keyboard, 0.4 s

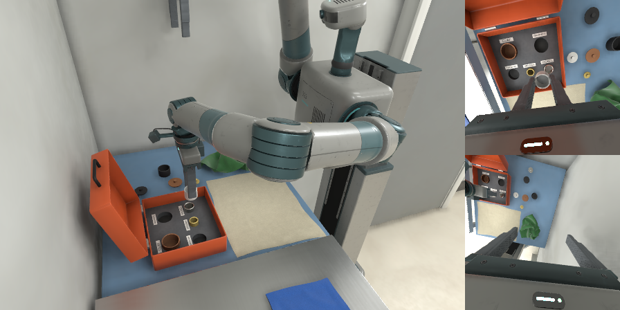R -169 235 1067, 0 100 0, -39 0 92, 128. L -117 619 711, 0 100 0, -31 0 95, 39. Base. Camera 749, 1 57 82, 100 -2 0

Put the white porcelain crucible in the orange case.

L> d20 f16 s65 x4
